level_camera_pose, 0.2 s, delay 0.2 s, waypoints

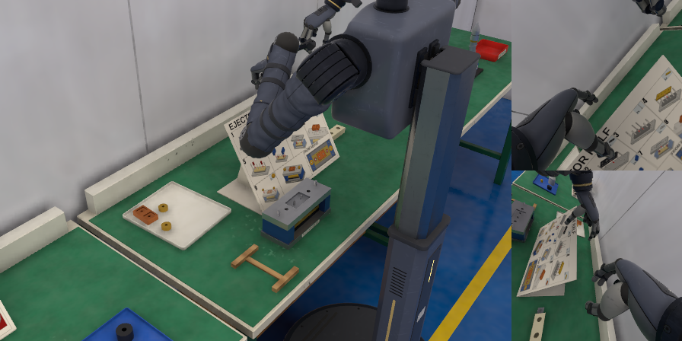R 202 766 1841, -1 100 -1, -93 -1 -37, 39, tips 15 20 124, 24 74 126, 6 74 125, -10 40 66, -22 39 60. L 42 831 1646, 0 100 1, 54 0 -84, 96, tips 14 9 124, 24 -100 125, 6 -104 125, -10 -40 66, -21 -39 60. Base. Camera 1115, 0 57 82, 100 0 0
R550691710499600499407499463039t500500500i500500500m500500500r500500500l500500500 L511708661500600501554500416096t500500500i500500500m500500500r500500500l500500500 B500500500

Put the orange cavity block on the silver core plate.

R551691710499600499407499463039 L496700656499600500570501429059t500482501i500521500m500521500l500500499
